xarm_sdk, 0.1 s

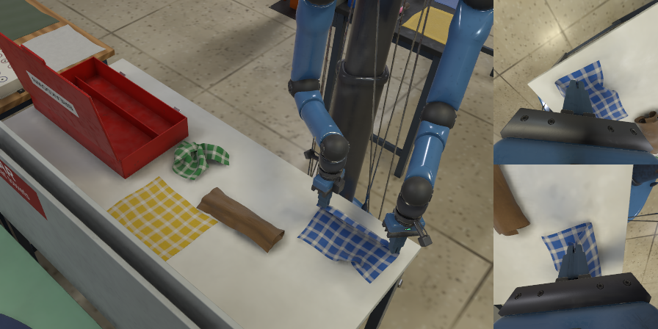R 365 -162 99, 2 0 -100, -75 66 -2, 3. L 530 19 107, 6 -3 -100, 14 -99 4, 2. Base. Camera 1374 -416 1305, -69 1 -72, -1 100 3
right.set_servo_cartesian([364.6, -162.0, 99.3, -179.0, 0.6, -131.2])
right.set_gripper_position(26)
left.set_servo_cartesian([529.9, 19.4, 106.7, 177.8, -3.2, 8.2])
left.set_gripper_position(21)
base.move(0.0, 0.0, 0.0)

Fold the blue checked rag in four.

right.set_servo_cartesian([373.8, -169.6, 83.0, -182.1, 0.1, -131.2])
right.set_gripper_position(53)
left.set_servo_cartesian([538.8, 12.0, 90.4, 178.4, -2.3, 7.7])
left.set_gripper_position(0)
base.move(-0.1, -0.1, 0.0)
